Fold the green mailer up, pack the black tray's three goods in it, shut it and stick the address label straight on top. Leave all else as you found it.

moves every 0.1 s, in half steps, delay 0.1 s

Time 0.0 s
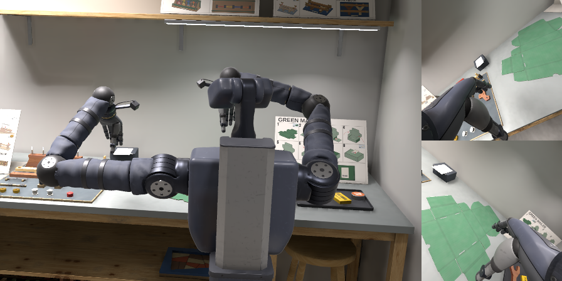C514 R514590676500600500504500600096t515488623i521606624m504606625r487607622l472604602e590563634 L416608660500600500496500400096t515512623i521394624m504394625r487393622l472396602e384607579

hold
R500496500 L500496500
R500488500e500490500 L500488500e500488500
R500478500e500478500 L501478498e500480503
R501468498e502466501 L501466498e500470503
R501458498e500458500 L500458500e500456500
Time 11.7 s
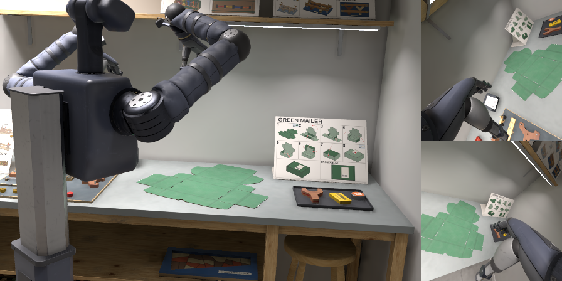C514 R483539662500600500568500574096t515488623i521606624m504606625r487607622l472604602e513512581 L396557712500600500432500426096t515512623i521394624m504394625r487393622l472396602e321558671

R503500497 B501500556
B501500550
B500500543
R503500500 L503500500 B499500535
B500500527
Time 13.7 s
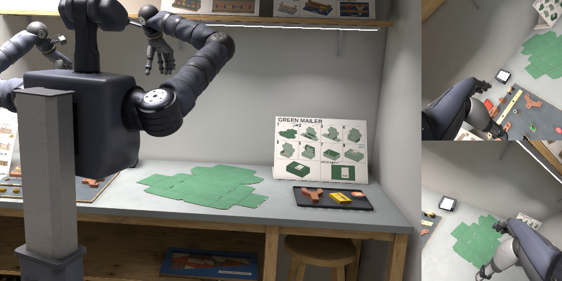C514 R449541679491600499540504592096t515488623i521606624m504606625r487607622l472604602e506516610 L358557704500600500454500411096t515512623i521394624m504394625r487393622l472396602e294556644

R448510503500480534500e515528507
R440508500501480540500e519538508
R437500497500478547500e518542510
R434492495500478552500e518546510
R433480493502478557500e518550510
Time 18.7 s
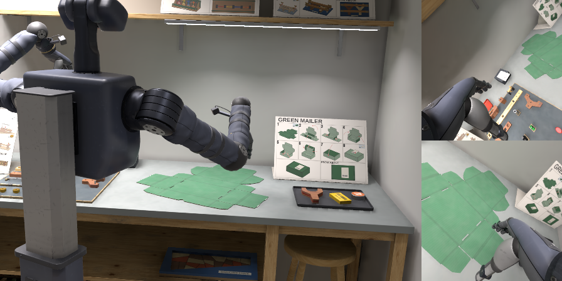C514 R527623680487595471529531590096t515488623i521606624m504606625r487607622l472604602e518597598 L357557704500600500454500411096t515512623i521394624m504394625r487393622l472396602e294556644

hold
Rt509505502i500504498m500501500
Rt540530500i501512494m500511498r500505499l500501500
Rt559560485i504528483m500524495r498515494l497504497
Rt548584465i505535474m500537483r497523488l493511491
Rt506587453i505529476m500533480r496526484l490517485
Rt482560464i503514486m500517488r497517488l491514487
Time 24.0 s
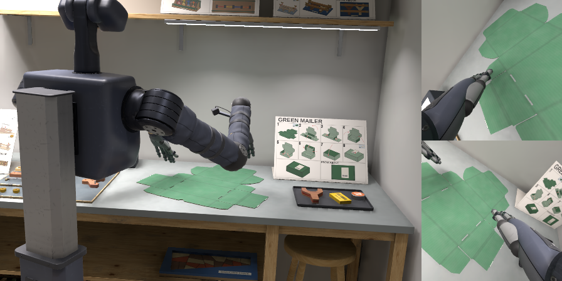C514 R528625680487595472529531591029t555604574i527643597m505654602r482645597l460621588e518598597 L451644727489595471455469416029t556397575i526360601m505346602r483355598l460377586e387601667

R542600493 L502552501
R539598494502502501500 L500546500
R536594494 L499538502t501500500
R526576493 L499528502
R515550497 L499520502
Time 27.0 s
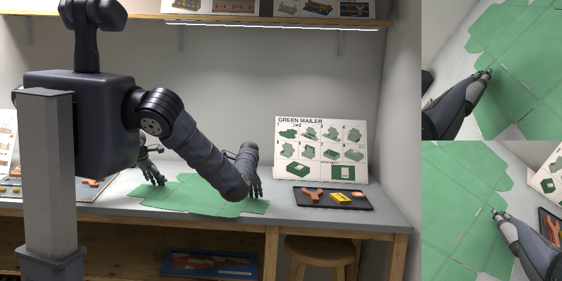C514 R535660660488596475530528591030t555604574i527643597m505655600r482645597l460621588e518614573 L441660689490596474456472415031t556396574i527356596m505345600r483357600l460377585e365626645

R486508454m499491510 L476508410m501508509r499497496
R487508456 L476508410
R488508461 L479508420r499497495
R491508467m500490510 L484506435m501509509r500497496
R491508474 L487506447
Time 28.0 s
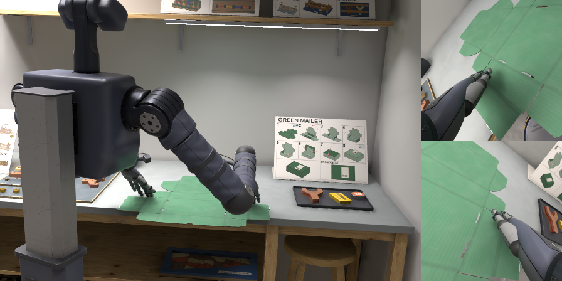C514 R530660646488596475530527591029t555604574i527643597m504653602r482645597l460621588e520617557 L433660656490596474456472415030t556396574i527356596m505346601r483357601l460377585e352632629

R506468505m500493507 L492466506m500507507
R507462511m500499502 L495460512m499500501
R506468508m500506495l499504495 L496472507m499494494
Rm500508493 L497488503m499493493
Rm500506493 Lm500495494
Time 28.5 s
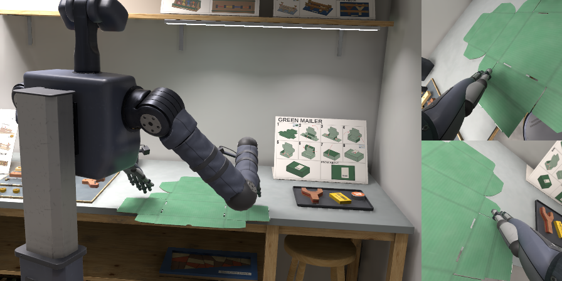C514 R531653646487595472530530591026t555604574i527643597m504647609r482645597l461619590e522615560 L431653656489595471456470416027t556396574i527356596m505352608r483357601l460377585e353632631

hold
Rm500502497
Rm500503497 B494500500
L500500500 B480500500
B466500500
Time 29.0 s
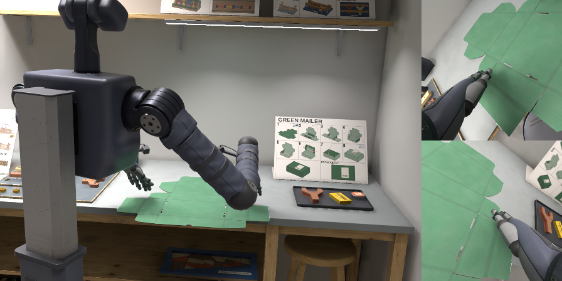C514 R531653646487595472529531590029t555604574i527643597m504652604r482645597l460621588e521615559 L431653656489595471456469416030t556396574i527356596m505347602r483357601l460377585e353632631

Rm500501498 B460500500
Rm500500499 B464500500
Rm500499500 B478500500
hold
hold
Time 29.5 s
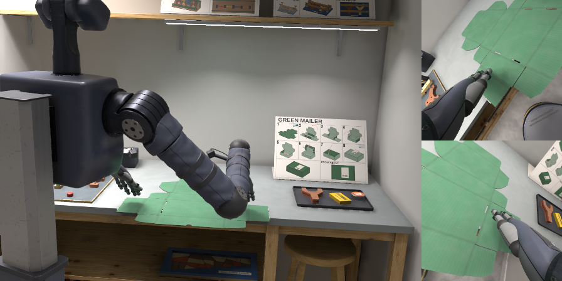C514 R523651629487595473530530591029t555604574i527643597m504654601r482645597l460621588e514615544 L422652639489595472456470416030t556396574i527356596m505347602r483357601l460377585e345632616

R504506508
hold
hold
hold
hold
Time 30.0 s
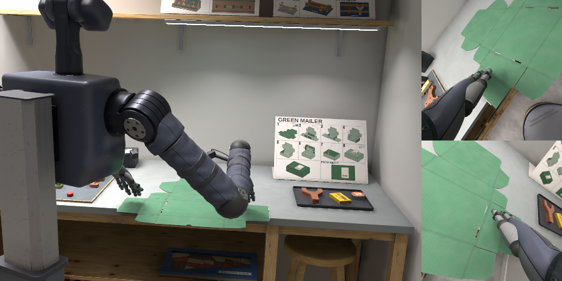C514 R523652630487595472530531591029t555604574i527643597m504653602r482645597l460621588e514615544 L423652640489595471456469416030t556396574i527356596m505347602r483357601l460377585e345632616

hold
hold
hold
R463504464507494498500 L497508531508510491500
R429510433512488495500 L496516567516522484500
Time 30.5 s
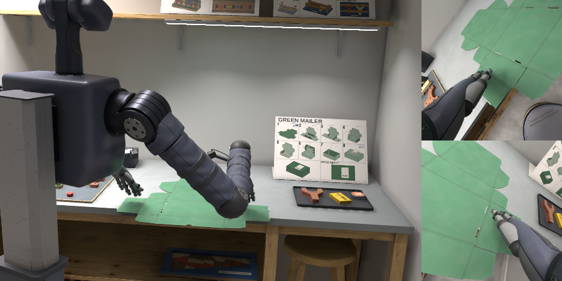C514 R523653631487595472530531590029t555604574i527643597m504653602r482645597l460621588e514615544 L423652640489595471456469416030t556396574i527356596m505347602r483357601l460377585e345632616

R413514417515484494500 L492520582519526480500
R413512417515484494500 L492520582521526478500
R413514417514486496500 L493522583519526480500
R416516420514486496500 L495522584519526480500
R422518425514486496500 L495522584519524477500
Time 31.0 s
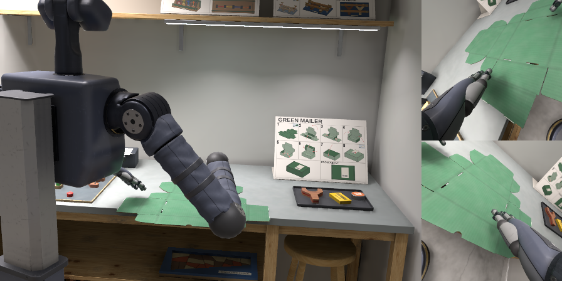C514 R502656611495599484519517597029t555604574i527643597m504653602r482645597l460621588e509617516 L422658661500599488434491425030t556396574i527356596m505347602r483357601l460377585e333626620

R429524435511488496500 L495522584519524477500
R449536458 L494522586521526478500
R471544481500498500500 L494522586521526478500
R490542497 L495524584519526480500
R497536500 L493522583519524480500
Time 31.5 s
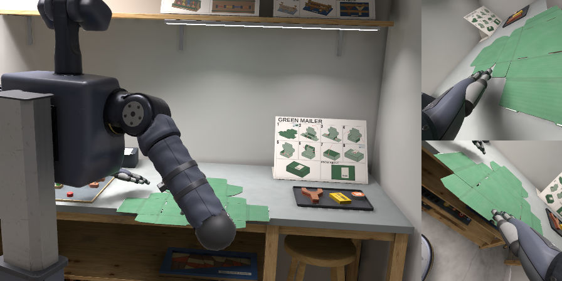C514 R487664597499600492511508599029t555604574i527643597m504653602r482645597l460621588e501615498 L421664683518598503419517444030t556396574i527356596m505347602r483357601l460377585e325620627

R500530500m500501500 L493520577517522480500
R500526500 L492518572515520482500
R500520500500500500500m501499502 L507516563516518484500
Rm501499501 L527516551513516487500
Rm501500500 L551516535509514489500
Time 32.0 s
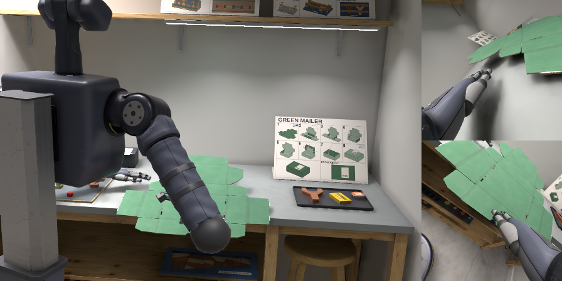C514 R487671597499600492511508599030t555604574i527643597m504655600r482645597l460621588e499617498 L421669703536593512414538465030t556396574i527356596m505347602r483357600l460377585e329615636

Rm501499501 L574514517505508494500
L589512506504506498500
Rm500497503 L592510502503504500500
R500496500 L591512500500504500500
R500488503500500500500m500497503 L591512503501504498500
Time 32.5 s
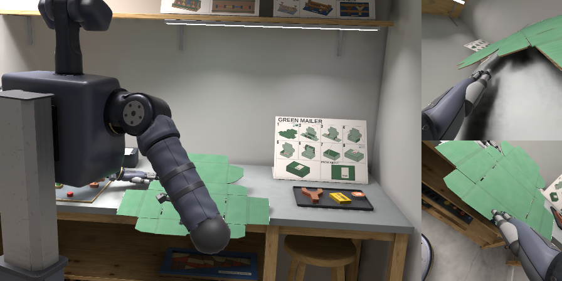C514 R487671597499600492511508599030t555604574i527643597m505655600r482645597l460621588e499617498 L441673709542590513414544474030t556396574i527356596m505347602r483357600l460377585e352618640

R501478506503500500500m500498502 L571508502
R498468509506500499500 L535504498
R494464526508500499500
R490466552517500498500m500501499 L496498502500500500500
R488480576525500498500 Li499501500
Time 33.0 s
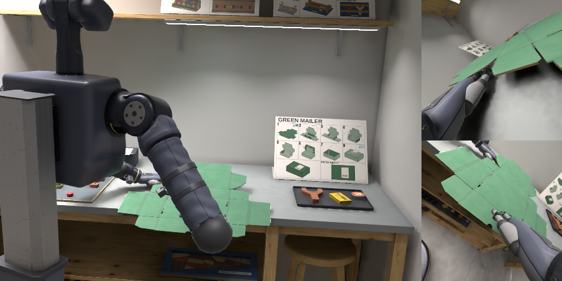C514 R486665600499600496511504599028t555604574i527643597m505652604r482645597l460621588e499617499 L455674709542590512414544475030t556396574i527356596m505347602r483357600l460377585e368616641

R487502591529500496500m500502499
R486518595529500496500 Li499500500
R484524591528500497500 Li500501502
R484526578525500498500 Li500501502
R488528561521500497500 Li500500501
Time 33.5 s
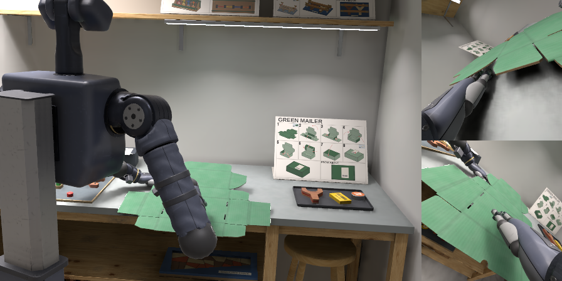C514 R483665624502598521511479597030t555604574i527643597m505654602r482645597l460621588e490627511 L455674709542590512414544475029t556396574i526357597m505347602r483357600l460377585e368616641

R492530538514500499500 L500498500i500499499
R496530520 L500496500
R499530510503500500500 L500494500500500503500i501499498
R498530506m500496503 L500492500499500504500i501498497
R497532503m500496503 L500488500
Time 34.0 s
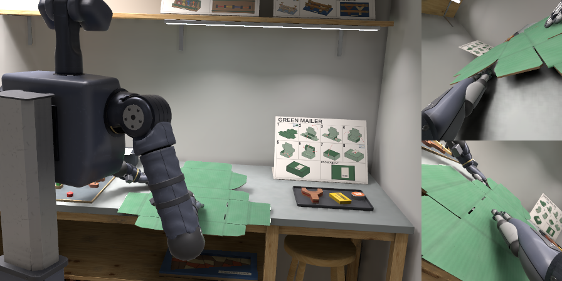C514 R481673634503595531511468594030t555604574i527643597m504655601r482645597l460621588e484631517 L455674709542590512413543475028t556396574i526359600m505347602r483357600l460377585e367615642

R497536503m500498502 L502488501499500502500i500497496
R499534502m501498502r501499501 L502492501497500503500i500497495
Ri501498502m501498502 L502494501499500502500t499500500i500497495
Ri501497504m502497504 L502498501t499499500i500497494
Rm502495507r502496505l500500499 Li500497494
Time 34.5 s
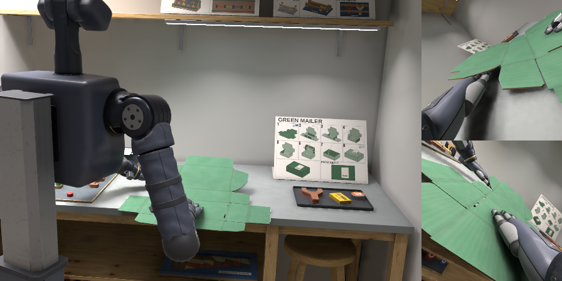C514 R481677636504593536511464593033t555604574i526646593m503657597r481648594l460623586e481632517 L455672709539591511412541475029t555396575i526359600m505347602r483357600l460377585e366615643

Ri501496505m502494508l500500499 Li500498495
Rm502495506r502495506l500500498 Lt500500499i501498496
Ri501495505m502494508r502494507l500500498 Lt501500500i501496494
Ri501495506m502493508l500500497 Li501499498
Ri501494506m502493508r502494507 Li500499500
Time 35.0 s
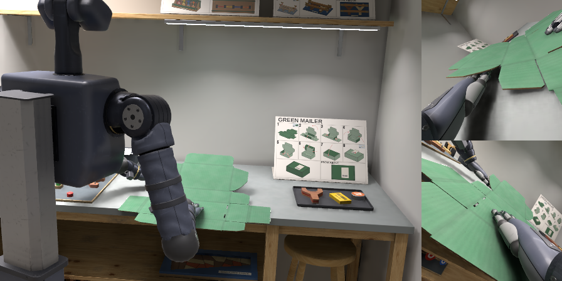C514 R481677636504593536511464593032t555604574i526645594m504657598r482647595l460623586e481633517 L455672709539591511412541475029t555396574i527356594m505347602r483357600l460377585e366615643

Rm502492508l500498500
Ri501495506r501494507l500499500 L506492499500504500500i500500501
Ri501495506m502492509r501494507l500500501 L519468493500512503500i500501502
Rr502493507l500500502 L530444483500520503500e497476526
Ri501495506m502492509 L529434472500522503500
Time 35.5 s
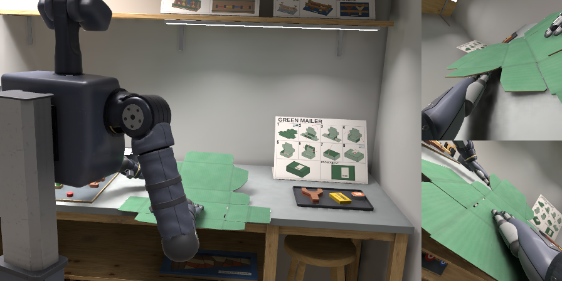C514 R481677636504593536511464593031t555604574i527644596m504655600r482646596l461622585e481633517 L456669708539591510411540478030t555396575i527355594m505347602r483357600l460377585e366614644

Ri501495506l500500501 L519438461499518504500i500501501
Rm502491509l500501499 L505446450499514504500t502500498i500501501
L494458438497510503500
Rm502491509r501494507 L488474430497506503500t503500498r500499499
Ri501495505r501493507 L489486429500506503500t503500498
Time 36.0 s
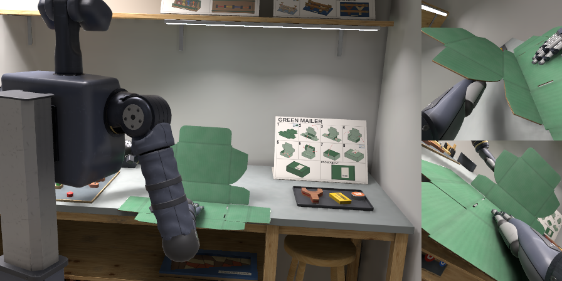C514 R481677636504593537511463592030t555604574i527644597m504654601r483645597l460623585e481633517 L460654696537593504408537492029t553396575i527357596m505347602r483357600l460377585e357610648

Rm502491509r501494507 L492506431499506504500t502500499
Ri501496504 L499526436499506504500t503501499r500499498
Ri501496504m502491509 L505546447
Rr501494506 L511556459t504502501
Rm502491510 L512554473t505502501r500500499
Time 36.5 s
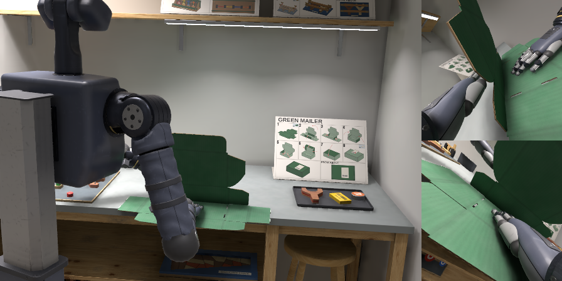C514 R481677636504593537511463592030t555604574i527643597m505654601r482645598l460623585e481633517 L458657679535594502406535495028t552394573i527357596m505347602r483357601l460377585e349614644

L506546484t506502502r500500499
L502536486
Ri500496504m501491510 L500524497r499495494
Rm501491509 L503500531t503502502
Rm501492508 L504486561t503503503
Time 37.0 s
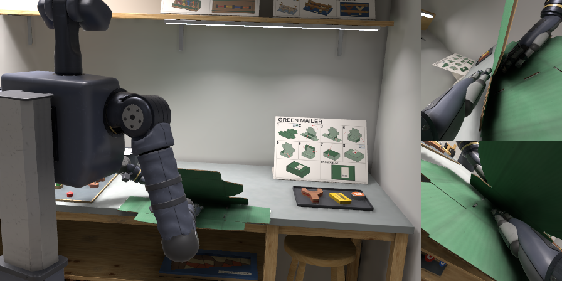C514 R481677636504593537511463592030t555604574i527643597m504654602r482645598l460623585e481633517 L459667674535594501407535495028t556395573i527357596m505347602r483360604l460377585e351618640

R498518496 L507486579
R499508494487502503500m502491509 L504502579t500501502
R501488493487506503500i500496505m502491509r501495505 L497516578t501501501
R501468483489510501500 L481520570t499499499
R501454464i500499501m500493506 L451516556t498498499
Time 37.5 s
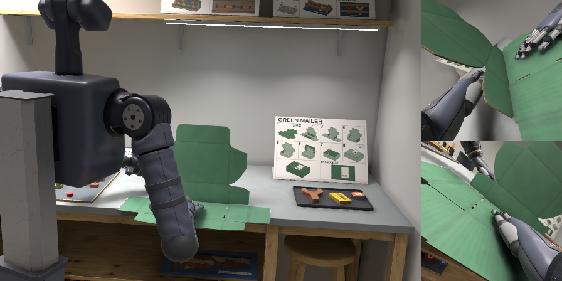C514 R481675636504594534513465593027t555604574i527641600m506651604r483642600l460623585e480633517 L460667692535594501406535495031t558398576i527357596m505347602r482358601l460377585e361614644

R498454443497502500500i500503497m499499501r499503497 L421508541
R491472420503500500500i500504495m498506494r499505495 L395502532e434496505
R484492406506500499500m498507493 L387494526500500500500t496498500e419492503
R482500399506500499500m499506494 L390490520499502502500t495498500
R482502399506500499500 L404482511500502503500
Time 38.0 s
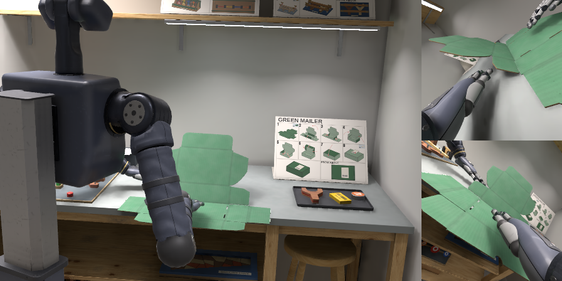C514 R480667619505594534516466593027t555604574i527643597m505650605r483644598l460623585e478628500 L438669704535594502406535495030t556397575i527357596m505347602r482357601l460377585e351612646

R485502399506500499500 L431464495501502506500t499500500
R485502399506500499500 L457446477499504507500t502500500
R484502398507500498500 L481428463499506510500t503501500
R485502412 L497418453500508513500
R491502451 L504414449500508513500
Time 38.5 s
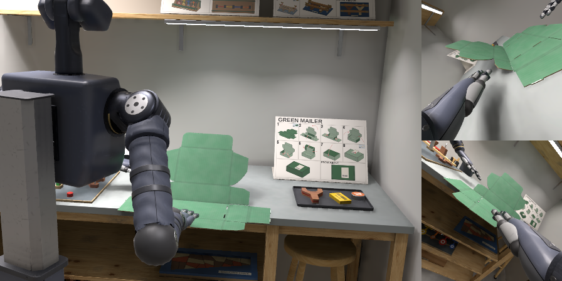C514 R475667592506592540515460590029t555604574i527643597m504653602r482644598l460623585e468611474 L422657701529596501404530499029t555396575i527357596m505347602r482357601l460377585e332607645

R499502486500500500500 L505414450500508513500t501500500
R502502501 L507414451498508512500e473456519
L505426457498506512500t501500500
L501458474t499500500
L499486492
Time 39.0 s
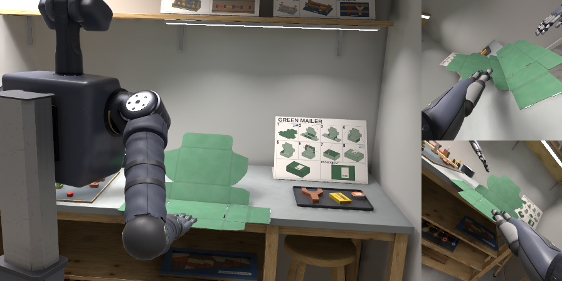C514 R474667586506591540515459590029t555604574i527643597m504653602r482644598l460623585e464606469 L422635688518598500402518505030t557397575i527357596m505347602r482357601l460377585e324596650

Lt499500500
hold
hold
Lr500501500
Lt506503502i500502504m500501501
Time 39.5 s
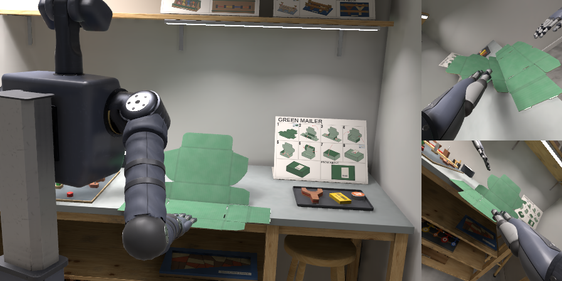C514 R474667586506591540515459590029t555604574i527643597m504653602r482644598l460623585e464606469 L422633687517598499402517505030t555396575i527357596m505347602r482357601l460377585e323596650

Lt521524515i499509511m500508508r500511508l500501501
Lt519553533i498525521m501524517r503555517l504529518
Lt493580545i497533523m502533519r506592491l513569510
Lt448591535m502531514r507582458l518579479
Lt447566518i499513506m501522507r506543447l512553460
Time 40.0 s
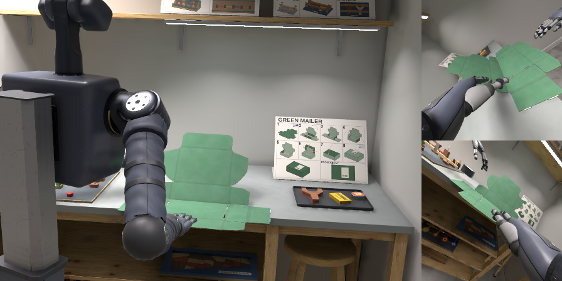C514 R474667586506591540515459590029t555604574i527643597m504653602r482644598l460623585e464606469 L422633687518598499402518505054t575444606i525381618m506369618r484417619l466409603e324596650

Lt459537502m500514503
Lt484515497l504501488
R500502500 L501500498t492505498i500499500m500504500l502500495
R500524500 L529506480500502503500t496502499m500501500l501499496
R497556500503500500500 L573514454501506506500t498499500m500501500
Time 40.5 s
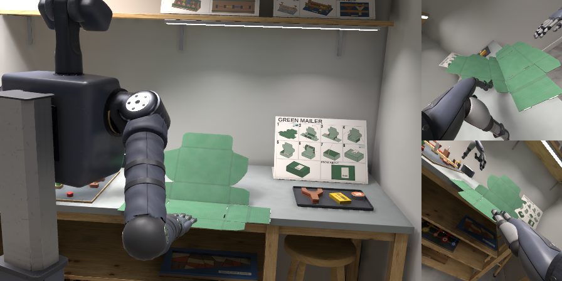C514 R474667586506591540515459590029t555604574i527643597m504653602r482644598l460623585e464606469 L422633686518598499402518505096t517512623i523396625m506394625r490460567l479462563e324596650

R499572502 L599518437502506510500
R501570506 L605518434501506511500i500501500m500501500
R499552517 L602518434501506511500
R498532530 L599520434502506510500m500501500
R502512541501502498500 L599520434501506508500
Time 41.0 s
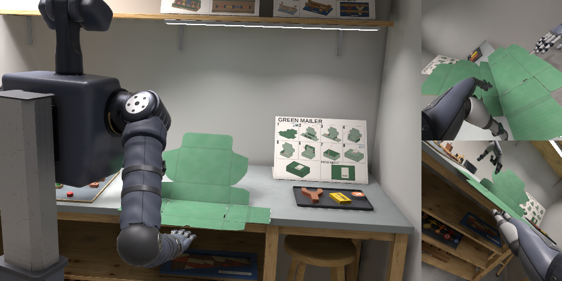C514 R474683588506591542515458589029t555604574i527643597m504653602r483644598l460623585e460614475 L446638671509600499401509511096t516511623i523396625m506395625r490460566l479461560e343601653

R503500549 L601520436501506508500t499499500m500501500
R502494538500500500500 L593528442501506508500
L579542452502504507500
L558562468502502504500
L535578483
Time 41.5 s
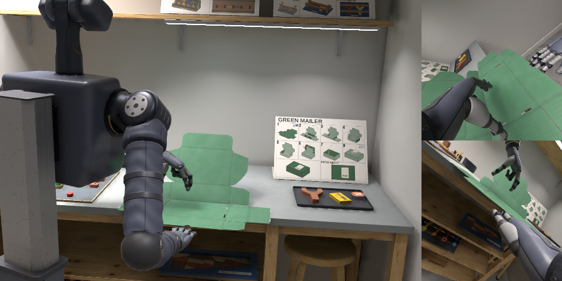C514 R474684597507591542516458589029t555604574i527643597m504653602r482645598l460623585e461620482 L471646656501600499401501516096t515510623i523396625m506396625r490460566l479461560e369605651

L516572493
L507554498
R500492500 L503540500
R501482498 L500534500
R500468500m500501499 L496532499
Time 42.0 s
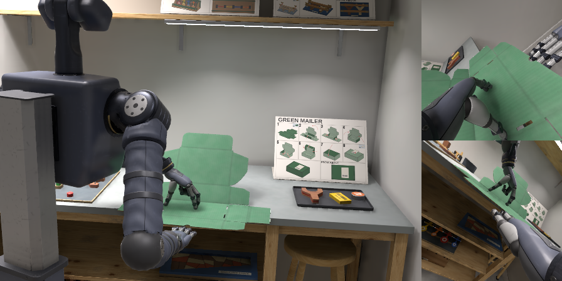C514 R474683597507591542516458589029t555604574i527643597m504653603r482645598l460623585e462619482 L476661653501600500401501516096t514510623i523396625m507398625r490460566l479461560e375610646

R502458507
R506454515 Lt502499501m500497502
R505452522500500500500 Lt502498501
R507452529496500502500i499500501m500503496 L493528502m500496502
R507454535493500502500i500501500 Lt502497501m499495502
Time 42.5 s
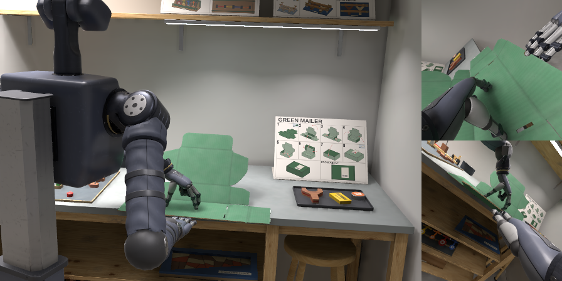C514 R474673598507591541516458590027t555604574i527643597m504650606r482644598l460623585e465618480 L477661653504600501401503516096t514512623i523396625m506399624r490460566l479461560e374610645

R511456543490500502500m500505494r500501499 Lt502496501
R510462547485500503500i499500500m500508492 Lt503496501m499495501
R512466551479498503500i500500499m500510490 Lm500494501
R512470554475498505500 Lt503496502
R512476551472500505500m501510487 Lm500494501
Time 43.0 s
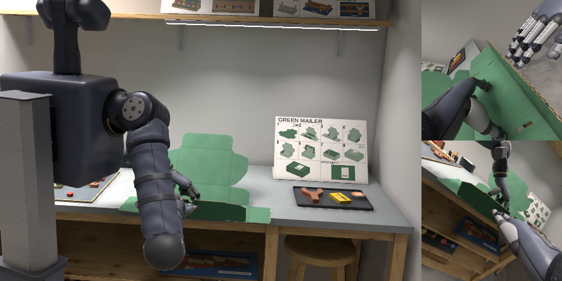C514 R475663607505595529517470594027t555604574i526643598m504649608r482645597l460623585e475623490 L476661653504600501401504516096t514511623i523396625m506398625r490460566l479461560e374610645

R510484545468500504500m501510486 Lt503495502
R509490536469498506500m501505492e539522590
R510496529472498505500m501501497 Lm500494500
R511490499
R514480462496500502500
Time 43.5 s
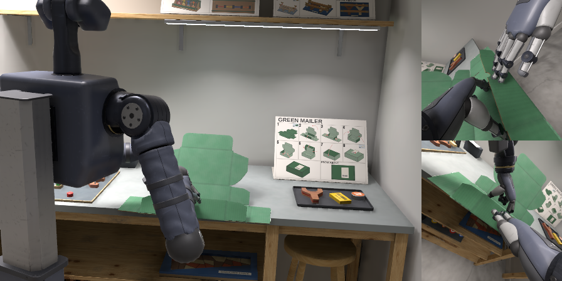C514 R477659615501600505517495598030t555604574i527643597m505655600r482645597l460623585e485630512 L476661653504600501401503516096t515510624i523396625m506397625r490460566l479461560e374610645

R523482435502500501500m500504493
R535490430m499501497 Lm499494501
R547492438m498504492 Lt503497501
R554488448500500500500m498500497
R564474464m498504492
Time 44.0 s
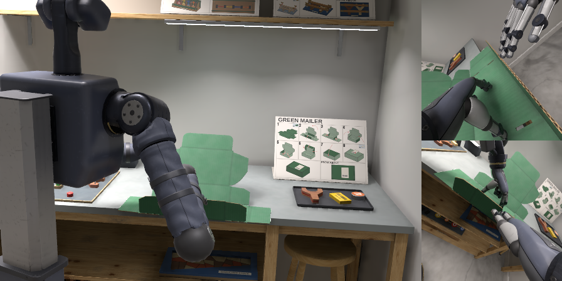C514 R483654600500600505517495598030t555604574i527643597m505654602r482645597l460623585e491620496 L476661653503600501401503516096t515509624i523396625m506396625r490460566l479461560e374610645

R574458483503500500500m499500498
R582454517m500499502
R584462549500498500500m501499503 Lm499494500
R583472575497496500500m501497504
R582476586496496502500 Lt503498501
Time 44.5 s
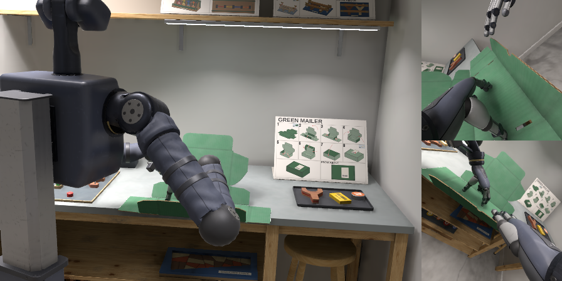C514 R502644599501600507516493598030t555604574i527643597m504655599r482645597l460623585e506608494 L476661653504600501401503516096t515509624i523396625m506396626r490460566l479461560e374610645

R581478591496496502500m500498502
R581478591497496500500m500500501
R582478592497496500500
R582478592497496500500
R581478594497494500500
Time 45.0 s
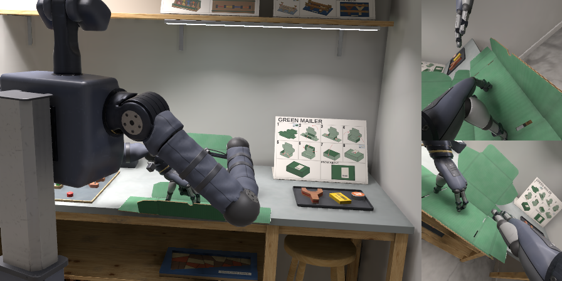C514 R523637622500600502512498599030t555604574i527643597m504654602r482645597l461623585e519608520 L476661653504600501401503517096t515510624i523396625m506396625r490460566l479461560e374610645

R578478591497494500500
R557484566
R527494530 Lt504498501
Lm499493500
hold
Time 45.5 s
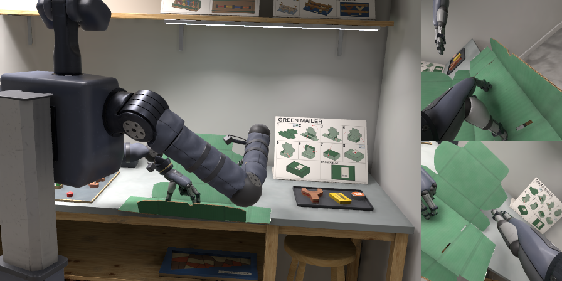C514 R538632640499600500508500600030t555604574i527643597m504654602r482645597l460623585e523605541 L476661653504600501401504517096t515510624i523396625m506397625r490460566l479461560e374610645

hold
hold
R505506504
R506508505 Lt503498501
R508508506
